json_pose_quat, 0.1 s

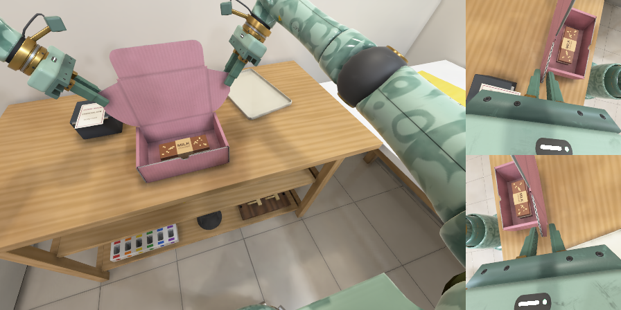R 684 -158 179, -3 57 -82, 100 2 -3, 24. L 680 163 181, 3 -57 -82, -100 -5 0, 14. Base. Camera 193 -22 466, 60 -19 -78, -30 -96 0
{"right": {"position": [0.684, -0.158, 0.179], "rotation": [0.221, -0.672, -0.678, -0.201], "gripper": 0.024}, "left": {"position": [0.680, 0.163, 0.181], "rotation": [0.205, 0.693, -0.656, 0.217], "gripper": 0.014}, "base": [0.000, 0.000, 0.000]}

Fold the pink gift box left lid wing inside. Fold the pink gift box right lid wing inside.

{"right": {"gripper": 0.019}, "left": {"position": [0.681, 0.163, 0.181], "rotation": [0.205, 0.692, -0.657, 0.217], "gripper": 0.010}}
